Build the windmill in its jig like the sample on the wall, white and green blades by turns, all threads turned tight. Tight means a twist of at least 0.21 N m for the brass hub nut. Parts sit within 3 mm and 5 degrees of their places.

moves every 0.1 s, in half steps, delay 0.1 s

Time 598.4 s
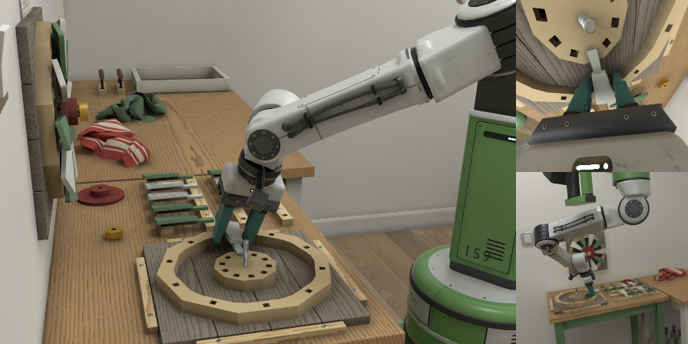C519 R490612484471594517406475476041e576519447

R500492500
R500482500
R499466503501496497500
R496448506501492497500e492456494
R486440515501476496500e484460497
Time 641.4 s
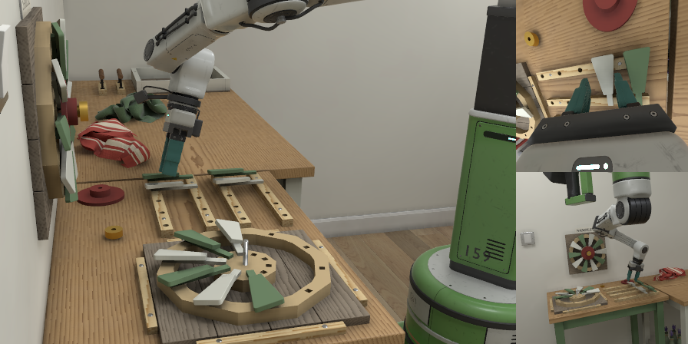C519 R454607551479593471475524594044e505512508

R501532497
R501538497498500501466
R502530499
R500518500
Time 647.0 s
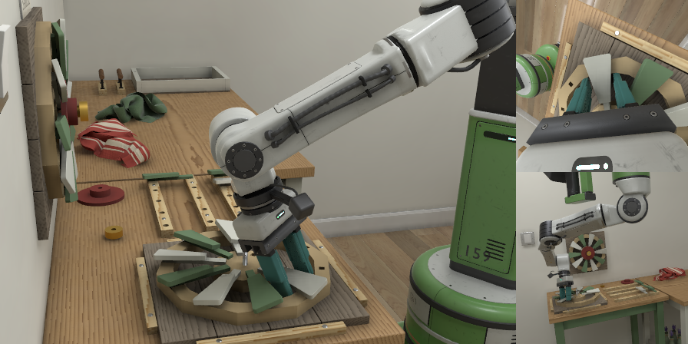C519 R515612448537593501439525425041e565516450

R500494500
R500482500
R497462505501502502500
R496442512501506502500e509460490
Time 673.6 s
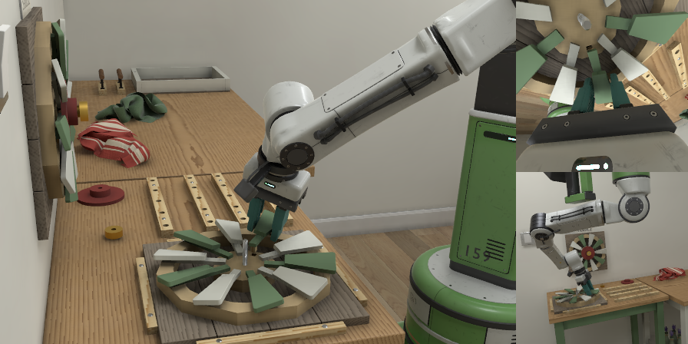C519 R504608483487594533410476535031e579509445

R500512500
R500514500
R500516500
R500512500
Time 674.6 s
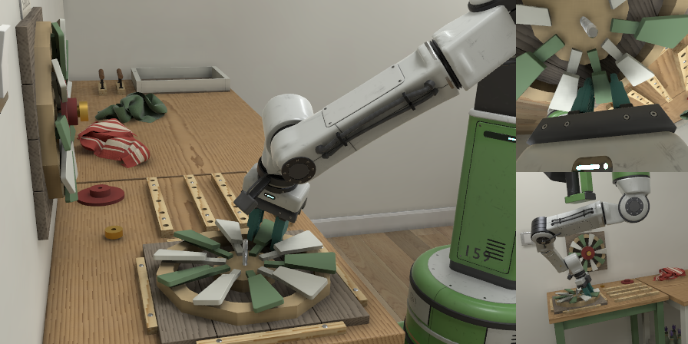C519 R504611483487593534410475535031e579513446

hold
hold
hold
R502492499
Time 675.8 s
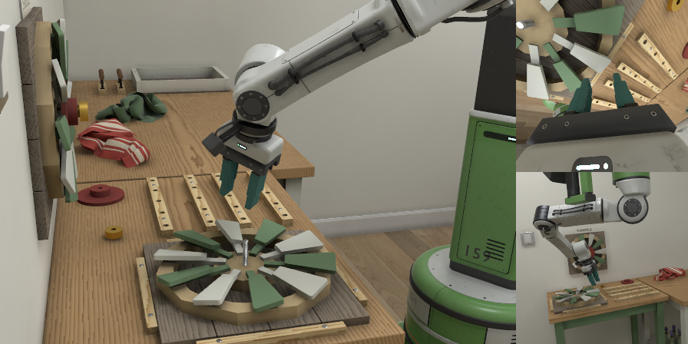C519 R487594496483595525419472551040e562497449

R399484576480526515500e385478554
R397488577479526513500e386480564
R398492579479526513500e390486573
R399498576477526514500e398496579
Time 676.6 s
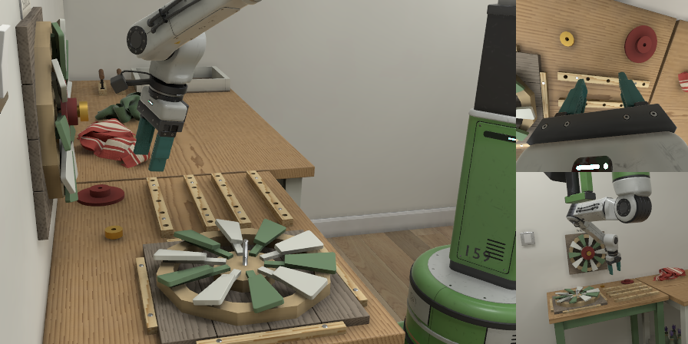C519 R444593529471596503450483585058e517496483

R400526574476526510500
R407536569477524508500e443546620
R417546562479522505500
R436550547483518506500
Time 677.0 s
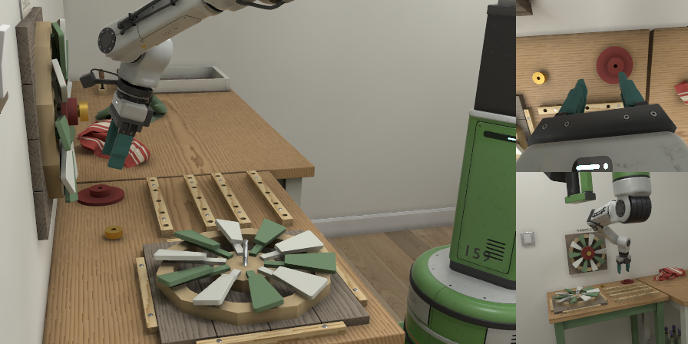C519 R424600544466594493467496594058e505506509

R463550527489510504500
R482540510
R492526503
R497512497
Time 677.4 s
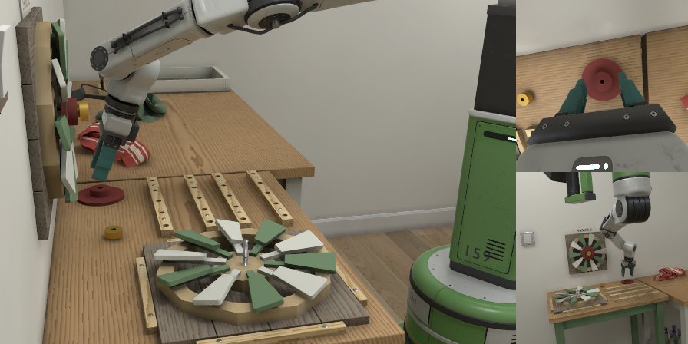C519 R419608548465593489472500596058e503514518

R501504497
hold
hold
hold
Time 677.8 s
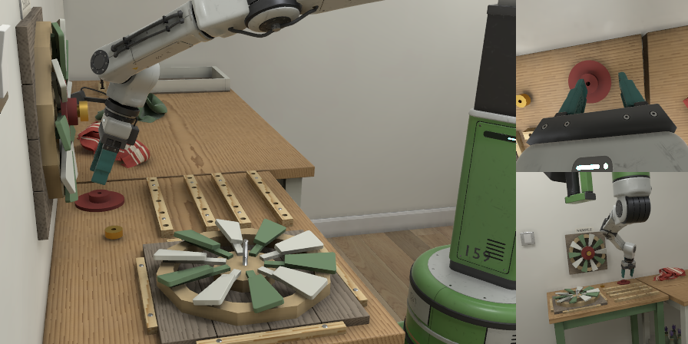C519 R418609548464593489472500596058e503516519

hold
hold
R501500491
R504500482500498500500
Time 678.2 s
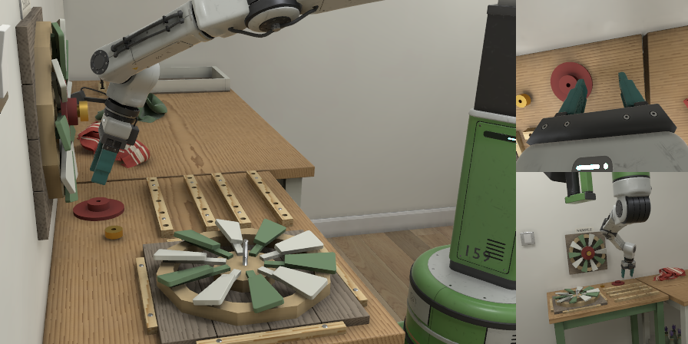C519 R419609547464593489472500596058e504516518

R507506470500496500500
R507514466500496500500
R506528475500496500500
R501534491500498500460
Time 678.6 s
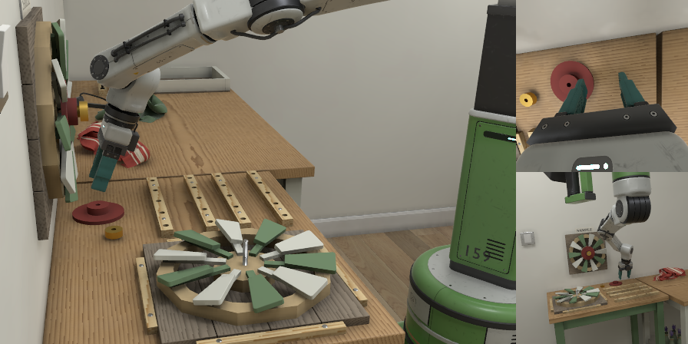C519 R420612541465593488469500595058e505517515

R501528502500500500460
R501516502500500500460
R500506500
R500502500500500500461
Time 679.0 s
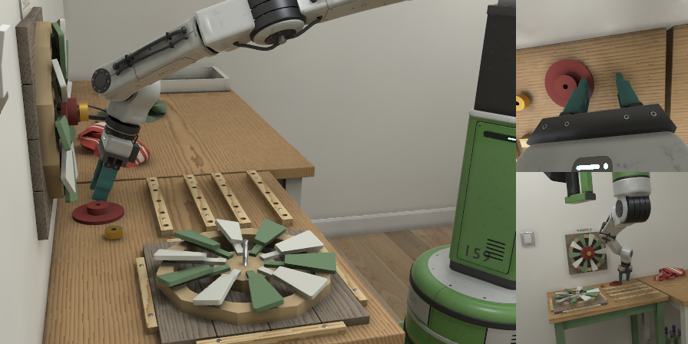C519 R420616541465593488469500595039e505521517

hold
hold
hold
hold
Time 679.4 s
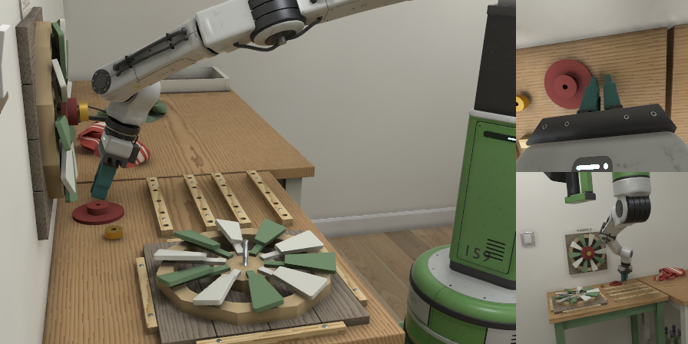C519 R420617541465593488469500595009e505521517

hold
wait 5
R502486499500500500540e498484494
R503470495501502502540e496466482
R504446480499510504540
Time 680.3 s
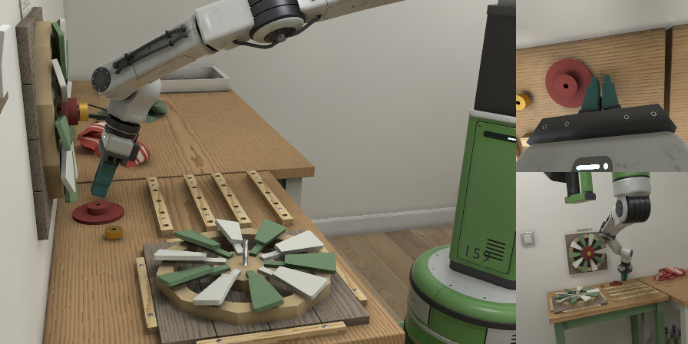C519 R420613541464593489469500595009e505518515

R507434466499518509540
R512446443496526514540
R516474434497530516536
R513506445498524513500
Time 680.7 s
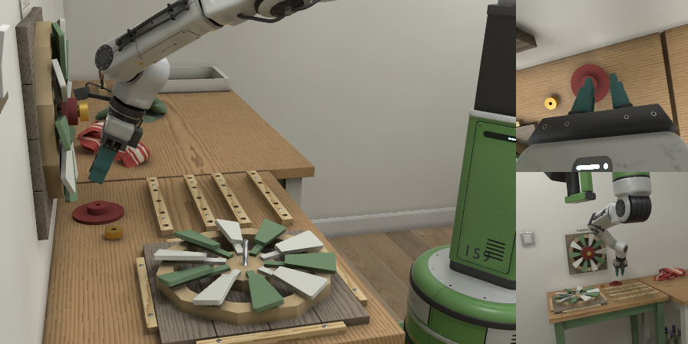C519 R422603530454589494486500599040e509507498

R510526467499516509500e523522461
R506528487499508504500e511528484
R500516494e503520497
R500506500
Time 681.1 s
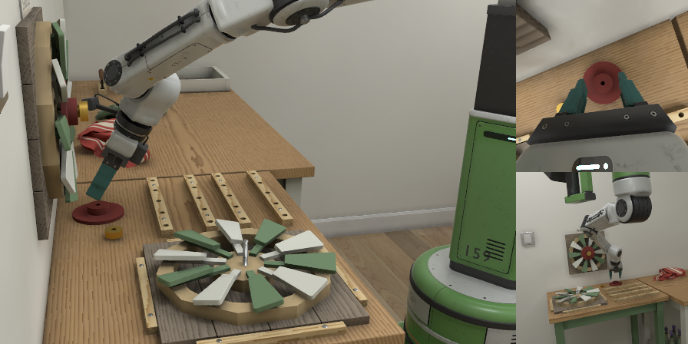C519 R423608526450587497494500600058e512511493

R500502500
hold
hold
hold
R500508500
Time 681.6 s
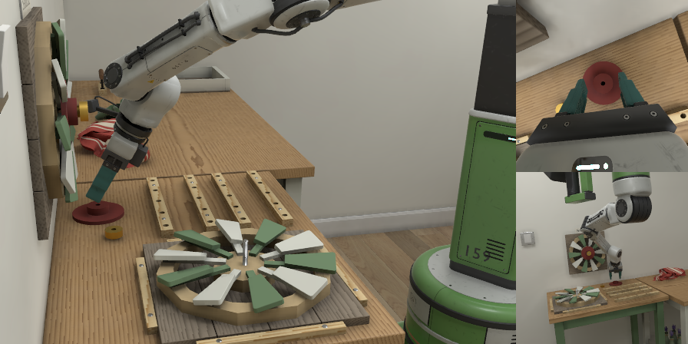C519 R423608526450587497494500600058e512511493

R499518498
R499528498
R500534500498500501460
R500526500498500501460
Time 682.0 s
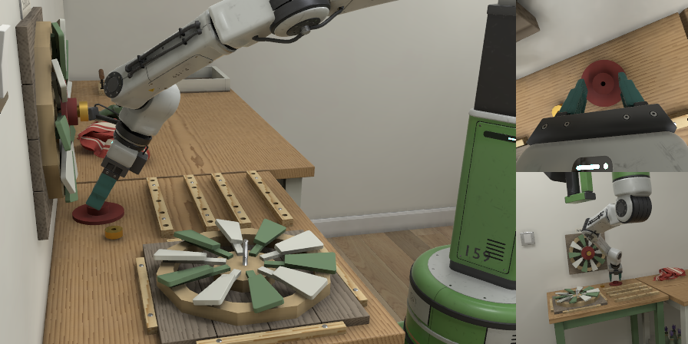C519 R423614525450586497493500600058e512516495

R501516502500500500460
R499504498500500500460
R500502500500500500465
hold
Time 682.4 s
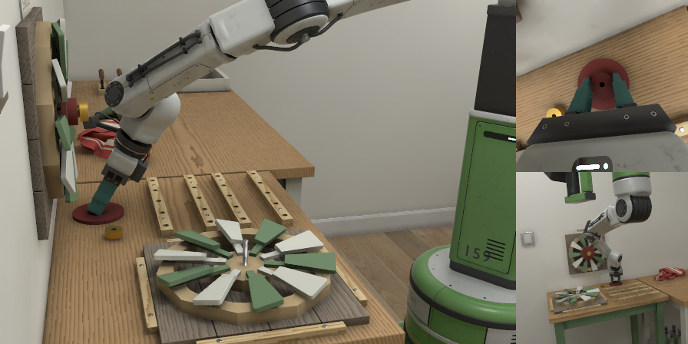C519 R423616525450586496494500600038e512517495

hold
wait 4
R502486499
R505472496
R521454480500494500500
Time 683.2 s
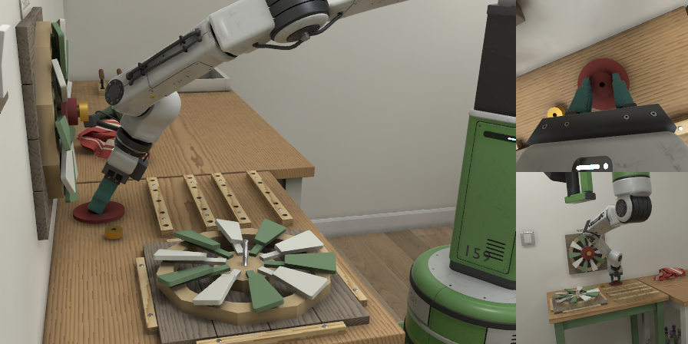C519 R424613525450586496493500600038e512515494

R542444463500490500500
R568444439500484500500e534426432
R586454424500480500500e545424426
R596462415499478498500
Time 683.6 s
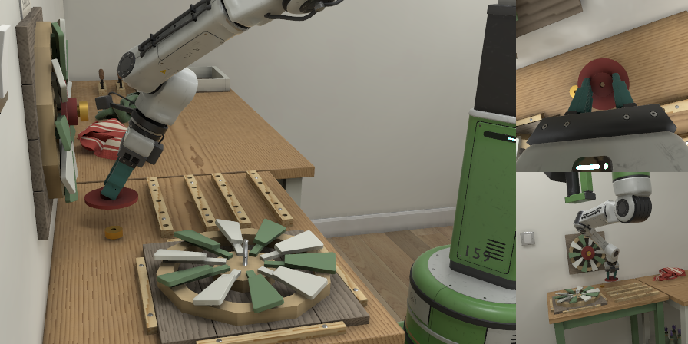C519 R434604516450586492485500599038e516505485

R600470414501476497500
R601474411502476499500e569456430
R601478411500476500500e570458438
R601482411499476498500
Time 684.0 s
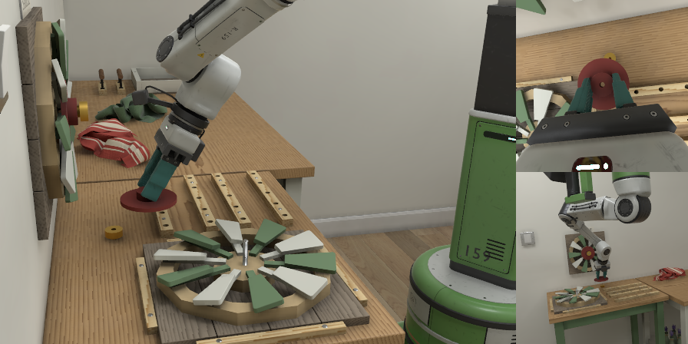C519 R458596495452586483466500594038e534490466

R603486410499476498500
R601488411500476500500
R600490414500476500500
R596494417500478500500e581478464
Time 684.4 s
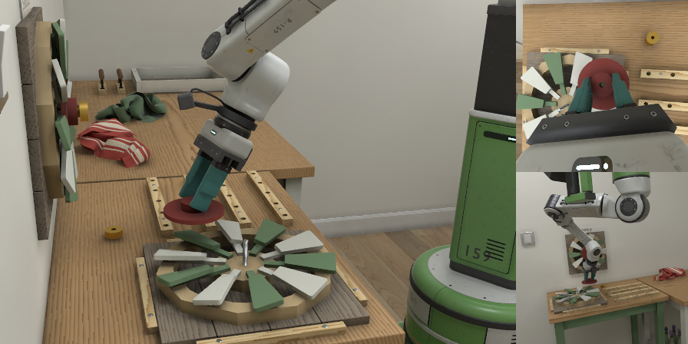C519 R479594476456586475450500587038e552485454

R590498423499480498500e576480470
R570504438499484498500e562492477
R549510458500488500500e542502486
R525512479
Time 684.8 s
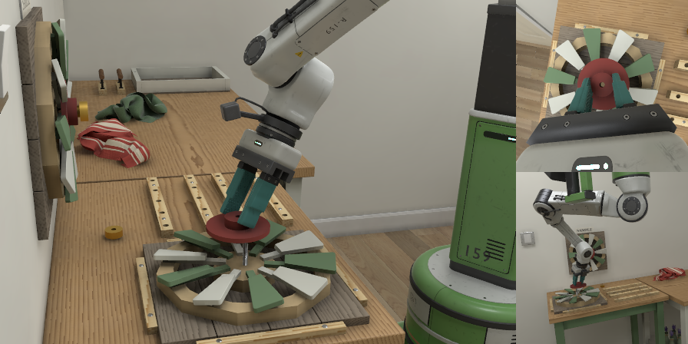C519 R495595463460586470440500580038e566483449

R508508493500498500500
R502504499
hold
R500500500
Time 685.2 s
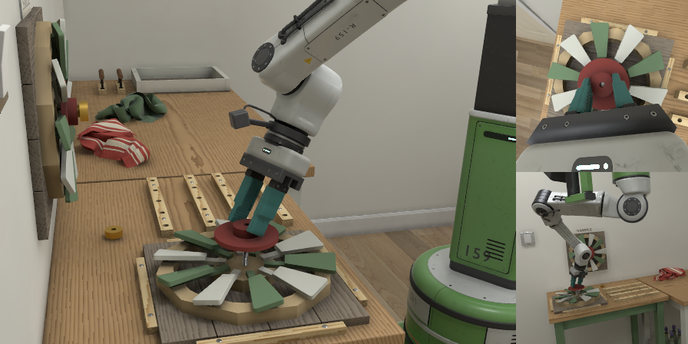C519 R496596461460586470439500579038e567484449

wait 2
R498500501
R497504499
R497508499
R500510500
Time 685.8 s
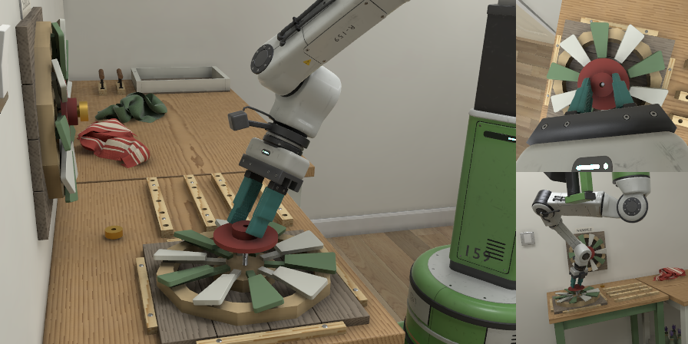C519 R495597461460587470439500579038e566484449

R500512500
R500512500
R500508500
hold
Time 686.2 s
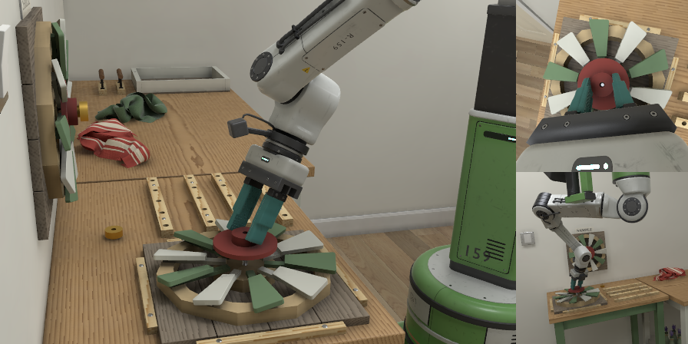C519 R495599461460586470439500579038e566487449

hold
hold
R500506500
R500512500
R501520502
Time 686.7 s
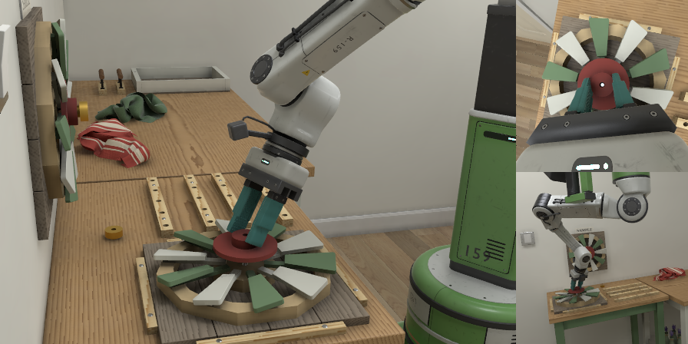C519 R495601461460587470439500579038e566489448

R500524500
R500522500
R500514500
R500510500
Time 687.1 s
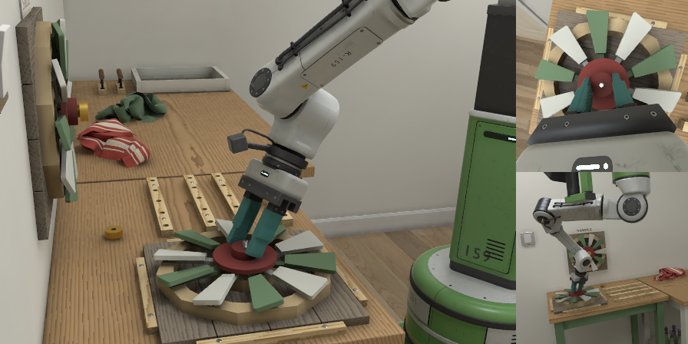C519 R495605461460586470439500579038e565492448

R500508500
hold
hold
R500504500500500500514
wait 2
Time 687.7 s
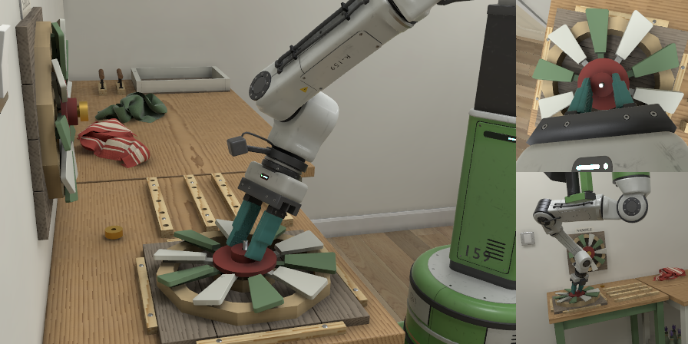C519 R495606461460586470439500579038e565493448

hold
hold
hold
R502494499
R502482499
